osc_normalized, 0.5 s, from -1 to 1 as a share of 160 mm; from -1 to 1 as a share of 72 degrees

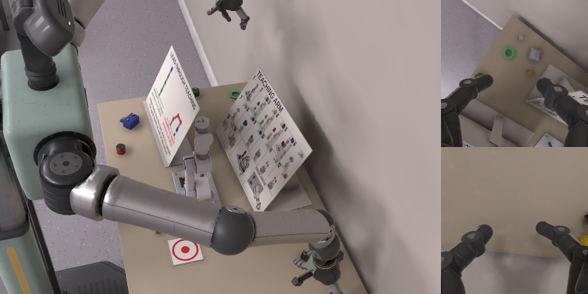R 680 -359 66, 20 6 -98, -26 97 1, 49, tips 0 -35 145, 23 98 133, 0 32 146, -23 98 133. L 680 513 364, 29 17 -94, 50 -87 0, 49, tips 0 35 145, 23 -101 131, 0 -32 147, -23 -101 131. Base. Camera 134 -1070 1432, 22 67 -71, 96 -28 3

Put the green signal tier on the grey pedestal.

[0.000, 0.011, 0.005, -0.002, 0.001, 0.000, 0.22, 0.000, 0.000, 0.000, 0.000, 0.000, 0.000, 0.000, 0.000, 0.000, 0.000, 0.000, 0.000, 0.001, 0.015, -0.007, -0.002, 0.000, 0.000, 0.22, 0.000, 0.000, 0.000, 0.000, 0.000, 0.000, 0.000, 0.000, 0.000, 0.000, 0.000, 0.000, 0.318, 0.768, 0.000]
